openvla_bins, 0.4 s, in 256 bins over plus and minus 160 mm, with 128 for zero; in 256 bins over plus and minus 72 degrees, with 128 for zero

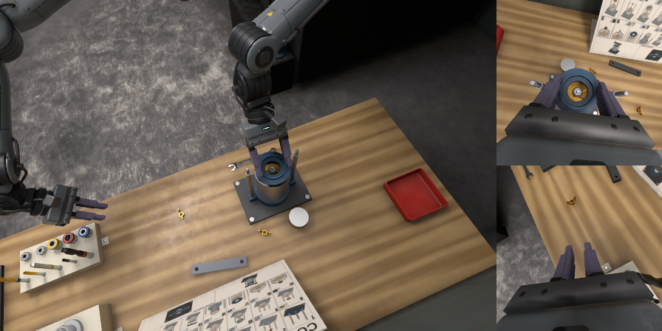R -416 131 753, 69 28 66, 3 91 -42, 22. L 63 -1 672, 26 87 43, -94 32 -8, 67. Base. Camera 821, -7 -42 -90

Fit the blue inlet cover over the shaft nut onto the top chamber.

128 128 128 128 128 128 58 129 132 137 128 128 128 156 128 128 128
